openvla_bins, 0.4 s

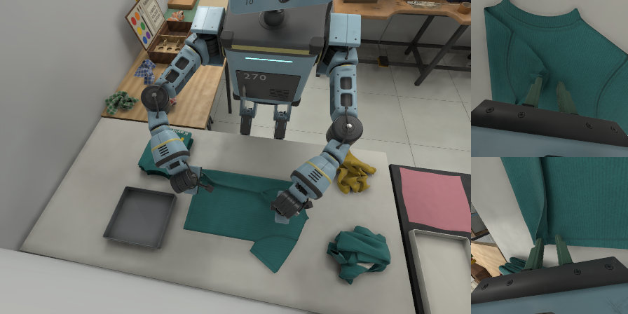R -158 96 1010, 12 6 99, -15 99 -4, 24. L 180 214 927, 7 31 95, -17 94 -29, 29. Base. Camera 1741, -3 -52 -86

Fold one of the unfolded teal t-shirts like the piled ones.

123 145 107 93 122 133 69 125 137 114 103 125 131 74 128 128 128
